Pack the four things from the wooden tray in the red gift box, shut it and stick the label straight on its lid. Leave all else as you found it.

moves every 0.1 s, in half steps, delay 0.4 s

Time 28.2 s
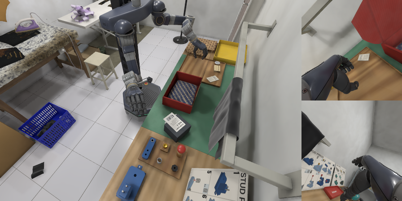C551 R488630339524550417514413452096t515488623i521606624m504606625r487607622l472604602e468684446 L597669499514599492413516546042t515481624i521424625m504424625r487424622l472422609e583638591

L592524493504492509500t500505500i500495500m500495500r501495500l500496500e508496468
L589524493503494508500i500497500e509496463
L576520495502494506500t500505500i500496500m500496500r500496500l500497500
L557514495502496506500t500503500
L531506496l500498500
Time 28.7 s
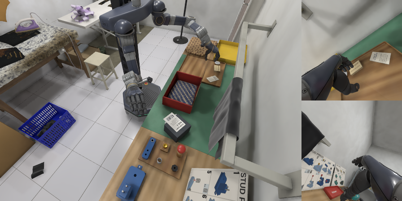C551 R488630339524550417514413452096t515488623i521606624m504606625r487607622l472604602e468684446 L623677500505600498405506532053t515487624i521419625m504419625r487418622l472416609e584638588

hold
L498498501
hold
hold
Lt500502500i499497500m500505499r500501500
